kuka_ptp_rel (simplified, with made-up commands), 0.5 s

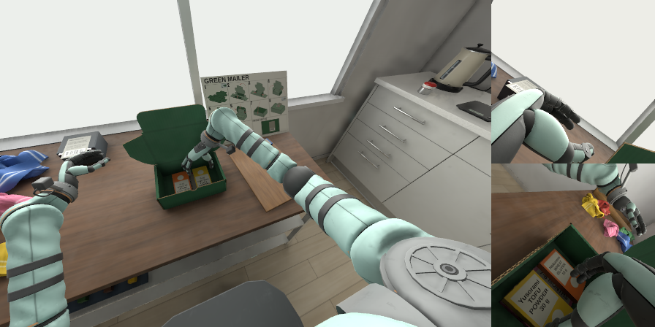R joints 62 22 -26 71 104 -103 -21, 568 -45 842, 1 -1 -100, -2 100 -1, 68, tips 13 -1 104, 18 80 105, 3 80 105. L joints 26 14 11 102 56 -45 69, 629 223 930, 55 -82 -14, -83 -56 0, 30, tips 13 -18 104, 17 -61 105, 3 -61 105. Torso joints 197. Base. Head -22 39. Camera 168 -31 1314, 59 -29 -75, -36 -93 7

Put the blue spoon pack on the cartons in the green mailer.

R: PTP_REL {A1 -9.35, A2 13.21, A3 5.94, A4 18.26, A5 0.65, A6 0.60, A7 15.38}
R: GRIP(69.3)
R: SET_middle({middle_x 0.0, middle_y -0.9, middle_z 0.0})
L: PTP_REL {A1 0.00, A2 0.04, A3 0.01, A4 -0.03, A5 0.07, A6 0.02, A7 -0.02}
L: GRIP(30.3)
